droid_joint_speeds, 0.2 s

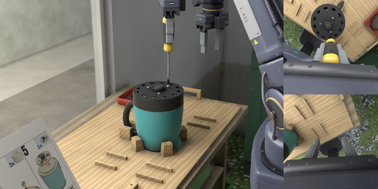R joints -41 23 -58 102 1 60 11, 427 -290 254, 0 1 -100, -42 -91 -1, 56. L joints -41 40 -6 68 -12 84 71, 469 -40 345, -1 0 -100, 53 -85 0, 29. Torso joints 579. Base. Camera -36 1041 652, 45 -81 -38, -88 -48 -2

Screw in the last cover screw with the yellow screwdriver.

[0.00, 0.00, 0.00, 0.00, 0.00, 0.00, 0.00, 0.49, -0.27, 0.03, -0.48, 0.02, 0.27, -0.08, 2.02, 1.00, 0.000, 0.000, 0.000, 0.00]
